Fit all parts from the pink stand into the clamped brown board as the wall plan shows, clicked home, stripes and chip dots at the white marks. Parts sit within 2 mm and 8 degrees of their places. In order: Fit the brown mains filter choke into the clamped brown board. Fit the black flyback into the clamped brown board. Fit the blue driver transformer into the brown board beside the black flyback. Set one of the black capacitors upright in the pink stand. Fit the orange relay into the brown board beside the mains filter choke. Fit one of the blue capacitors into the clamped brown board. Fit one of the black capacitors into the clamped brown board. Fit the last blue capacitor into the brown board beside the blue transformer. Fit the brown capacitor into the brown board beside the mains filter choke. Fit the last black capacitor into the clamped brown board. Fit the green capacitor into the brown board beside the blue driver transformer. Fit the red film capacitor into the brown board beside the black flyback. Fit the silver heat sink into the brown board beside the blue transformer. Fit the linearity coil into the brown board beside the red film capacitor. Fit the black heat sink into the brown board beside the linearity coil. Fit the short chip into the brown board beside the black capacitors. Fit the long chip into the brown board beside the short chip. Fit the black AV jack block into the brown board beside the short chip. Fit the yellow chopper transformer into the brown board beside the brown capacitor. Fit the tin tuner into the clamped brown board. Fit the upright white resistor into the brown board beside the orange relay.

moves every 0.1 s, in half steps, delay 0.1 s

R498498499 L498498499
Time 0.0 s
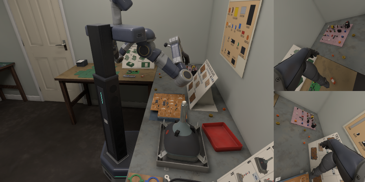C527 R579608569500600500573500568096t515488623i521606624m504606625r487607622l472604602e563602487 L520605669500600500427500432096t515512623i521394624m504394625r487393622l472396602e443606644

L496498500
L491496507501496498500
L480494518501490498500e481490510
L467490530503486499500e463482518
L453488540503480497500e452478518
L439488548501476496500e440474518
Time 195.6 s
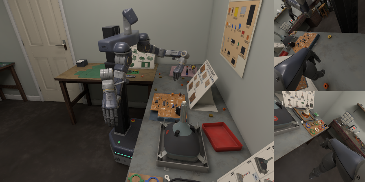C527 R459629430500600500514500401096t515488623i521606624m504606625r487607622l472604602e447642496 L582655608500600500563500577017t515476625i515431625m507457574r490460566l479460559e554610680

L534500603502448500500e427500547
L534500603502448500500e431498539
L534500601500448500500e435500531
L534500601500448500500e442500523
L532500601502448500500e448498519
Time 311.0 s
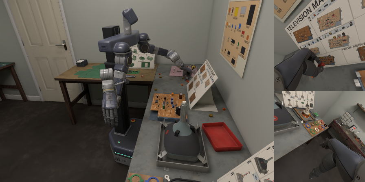C527 R459630430500600500514500401096t515488623i521606624m504606625r487607622l472604602e447642496 L596644573501600500401501485000t515463624i516442625m507455563r490457556l478458551e575607649

L454494403498514498500e514494406
L452496405500514498500e506494404
L450498407500514500500e500492406
L448498409498514500500e492494408
L446498409498512500500e486494408
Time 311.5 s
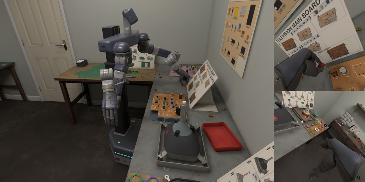C527 R459630430500600500514500401096t515488623i521606624m504606625r487607622l472604602e447642496 L583644546501600500400501499000t515463624i516442625m507455563r490457556l478458551e578605622

L444498409498512500500e480488408
L444500411498512500500
L442502413498512500500
L440504413500510498500
L440506413500510498500e454484415
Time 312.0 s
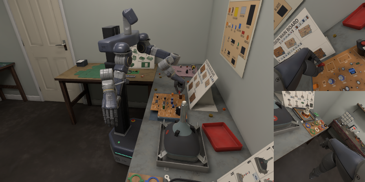C527 R459630430500600500514500401096t515488623i521606624m504606625r487607622l472604602e447642496 L567644520501600500401501510000t515463624i516442625m507455563r490457556l478458551e571603597

L440510413498510500500e449484421
L439516417498508500500e441492427
L441522423498506500500e435496433
L453528439
L465536457498502500500
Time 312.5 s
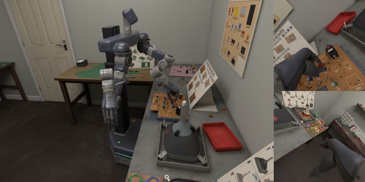C527 R459630430500600500514500401096t515488623i521606624m504606625r487607622l472604602e447642496 L551649497502600500402502517000t515463624i516442625m507455563r490457556l478458551e556600575

L480538476
L492534492
L498526500
L498520502
L500514504
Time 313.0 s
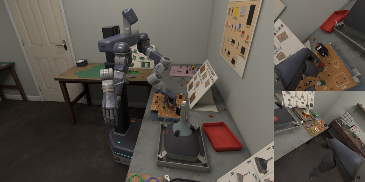C527 R459630430500600500514500401096t515488623i521606624m504606625r487607622l472604602e447642496 L547658491502600500402502518000t515463624i516442625m507455563r490457556l478458551e548603570

L500510504
L500504502
hold
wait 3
L500498504
hold
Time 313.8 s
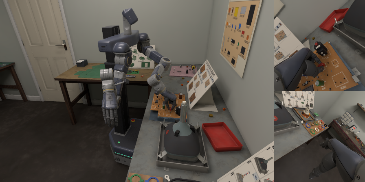C527 R459630430500600500514500401096t515488623i521606624m504606625r487607622l472604602e447642496 L547660492502600500402502518000t515463624i516442625m507455563r490457556l478458551e547605571

hold
hold
L500500502500502498500
hold
L498502504
L498502504
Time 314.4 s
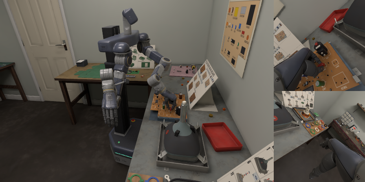C527 R459630430500600500514500401096t515488623i521606624m504606625r487607622l472604602e447642496 L547660492503600500402503519000t515463624i516442625m507455563r490457556l478458551e547605571

L500502502
L498504502
hold
L500504504
hold
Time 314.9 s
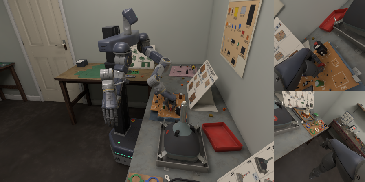C527 R459630430500600500514500401096t515488623i521606624m504606625r487607622l472604602e447642496 L547661492503600500402503519000t516462624i516442625m507455563r490457556l478458551e547605571

hold
L498502502
hold
hold
Lt503480492i503520492
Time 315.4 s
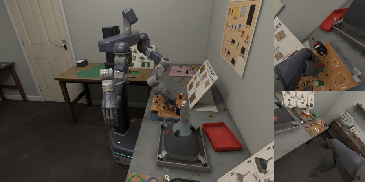C527 R459630430500600500514500401096t515488623i521606624m504606625r487607622l472604602e447642496 L547661492503600500402503519000t516462624i516442625m507455563r490457556l478458551e547605571

L500504504t505472487i505528486
L500508504t505471486i506529485
L498512504t505471486
hold
hold
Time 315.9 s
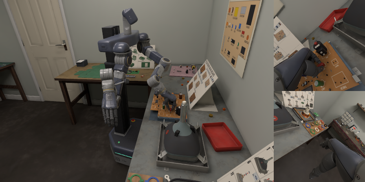C527 R459629430500600500514500401096t515488623i521606624m504606625r487607622l472604602e447642496 L547662492503600499402503519000t516462624i516442625m507455562r490457556l478458551e547606571

hold
hold
L500510504
L500514504
L500516504
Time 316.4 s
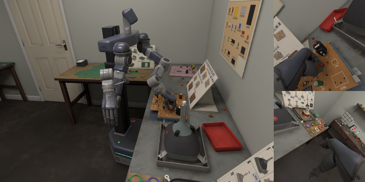C527 R459630430500600500514500401096t515488623i521606624m504606625r487607622l472604602e447642496 L547662492503600499402503519000t516462624i516442625m507455562r490457556l478458551e547606571

L498518504
hold
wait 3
L500506502
L500500502
L500498504
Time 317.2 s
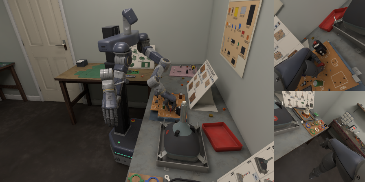C527 R459630430500600500514500401096t515488623i521606624m504606625r487607622l472604602e447642496 L547663492503600499402503519000t515462624i516442625m507455562r490457556l478458551e547606571

L500496504
hold
L498496502
Le500492496
hold
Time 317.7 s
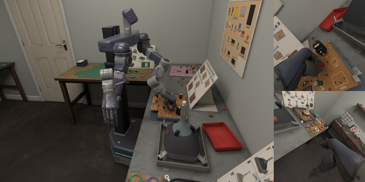C527 R459630430500600500514500401096t515488623i521606624m504606625r487607622l472604602e447642496 L547662492503600500402503519000t516462624i516442625m507455562r490457556l478458551e547606571

hold
hold
Lt502485495i503516494
Lt500499500i500501500
Lt500501500i500499500
Lt500502500i499498500
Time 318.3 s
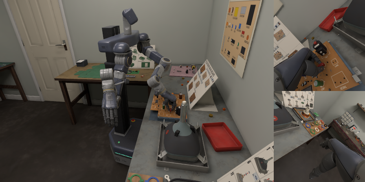C527 R459629430500600500514500401096t515488623i521606624m504606625r487607622l472604602e447642496 L547662492503600500402503519000t515463625i516441626m507455562r490457556l478458551e547605571

Lt500503499i499497499
Lt500509499i499493499m500500502r500501502l500501501
Lt500511500i500489500m500503504r500504504l500500503
Li500493500m499501507r500501505l500501503
Lm499500506r500501503l501503504
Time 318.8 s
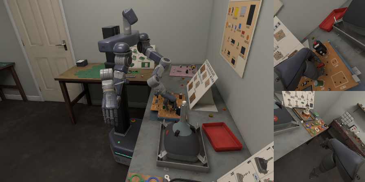C527 R459630430500600500514500401096t515488623i521606624m504606625r487607622l472604602e447642496 L547662492503600500402503519014t515473624i515431625m507457566r490459559l478459553e547605571

Lm500500506r499499504l501502505
Lm500500502
Lm500500502r500499503l500499503
L500488504m500500502r500500502l500500502
L500470504
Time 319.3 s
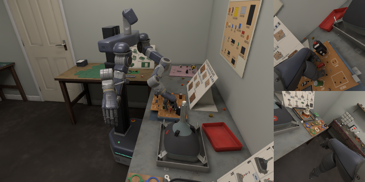C527 R459630430500600500514500401096t515488623i521606624m504606625r487607622l472604602e447642496 L547662492503600500402503519017t515476624i515430625m506457572r490458564l478461559e547605571

L508458518m500499502r500501501
L521454542
L535460567r500501501e561496551
L544470585500502502500e569500567
L548478595e567506579
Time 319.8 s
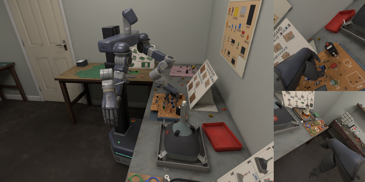C527 R459630430500600500514500401096t515488623i521606624m504606625r487607622l472604602e447642496 L553651502503600499402503519018t515476624i515430625m506456574r490460566l478461560e557603577

L548484597e558510585
L548486597e550510589
L550488597502502500500e544508593
L550492597e538506597
L548494595e530504601
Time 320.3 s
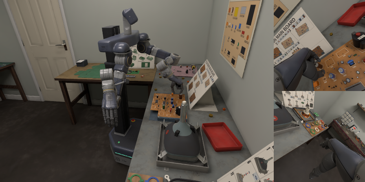C527 R459630430500600500514500401096t515488623i521606624m504606625r487607622l472604602e447642496 L567647529502600499402502521018t515476624i515430625m506456574r490460566l478461560e573606602

L548494595e522502604
L550494597e514502608
L550496597500502502500e504500612
L550496595e494498614
L550496595e484496612
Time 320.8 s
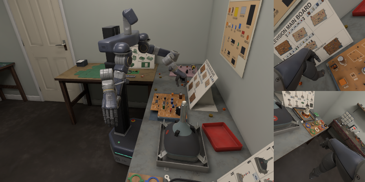C527 R459630430500600500514500401096t515488623i521606624m504606625r487607622l472604602e447643496 L581646555501600499402501522018t515476624i515430625m506456574r490460566l478461560e578606632

L548498597502502500500e474494612
L548498597e466492609
L550498595e456494605
L550500595e448492599
L550500597500500500500e442488591
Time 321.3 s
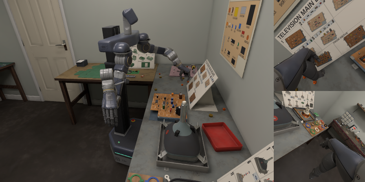C527 R459629430500600500514500401096t515488623i521606624m504606625r487607622l472604602e447642496 L595646581501600500403501523018t515476624i515430625m506456574r490460566l478461560e570605663

L548500597500502500500e439488583
L550502595e439488571
L550502595e439488561
L548502595e441488553
L548502595500502500500e447488543
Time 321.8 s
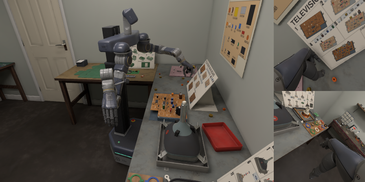C527 R459629430500600500514500401096t515488623i521606624m504606625r487607622l472604602e447642496 L609646608501600500403501524018t515476624i515430625m506456574r490460566l478461560e553602685

L550504595e453492533
L550504595e460490527
L548506595e466492521
L548506595500502500500e474494516
L550506595e484494510
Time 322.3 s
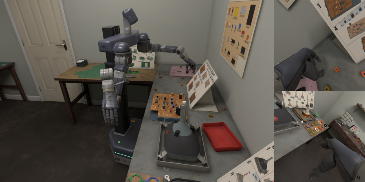C527 R459629430500600500514500401096t515488623i521606624m504606625r487607622l472604602e447642496 L623648634500600500403500525018t515476624i515430625m506456574r490460566l478461560e541599694

L550508595e494496504
L548510595e498502500
L548512595e504506496
L548514593500502500500e510508492
L544516587e518508488
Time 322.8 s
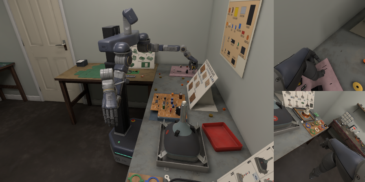C527 R459629430500600500514500401096t515488623i521606624m504606625r487607622l472604602e447642496 L637651660500600500403500526018t515476624i515430625m506456574r490460566l478461560e539599695

L539518575e522506486
L529520559
L517522538502502498500
L510524522
L502524508
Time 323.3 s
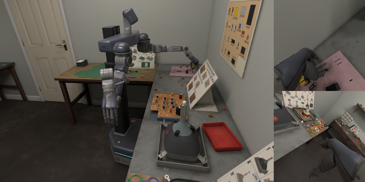C527 R460629430500600500514500401096t515488623i521606624m504606625r487607622l472604602e447642496 L646657677500600500404500527018t515476624i515430625m506456574r490460566l478461560e544601691

L498520502
L498514500
L498508498
hold
L498500500
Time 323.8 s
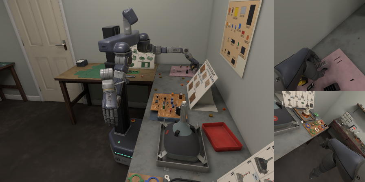C527 R459629430500600500514500401096t515488623i521606624m504606625r487607622l472604602e447642496 L646662677500600500404500527018t515476624i515430625m506456574r490460566l478461560e545604690

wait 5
L498498498
hold
hold
hold
Lt500496500i500503500
hold
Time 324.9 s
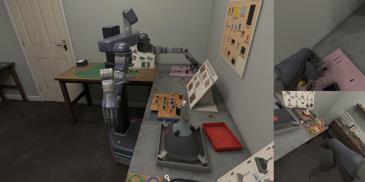C527 R459629430500600500514500401096t515488623i521606624m504606625r487607622l472604602e447642496 L646662677500600500404500527018t515476624i515430625m506456574r490460566l478461560e545604690

Lt500496500i500503500
Lt500496500i500503500
Li500503500
Lt500497500i500503500
Lt500497500i500503500
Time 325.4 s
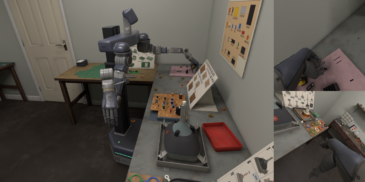C527 R459629430500600500514500401096t515488623i521606624m504606625r487607622l472604602e447642496 L646662677500600500404500527009t515470624i516435625m506456574r490460566l478461560e545604690

Lt500497500i500503500
Lt500499500i500504500
Lt500497499i500503499
Lt500489497i501510497m500500497r500500498l501499498
Lt502480493i503517494r500500497
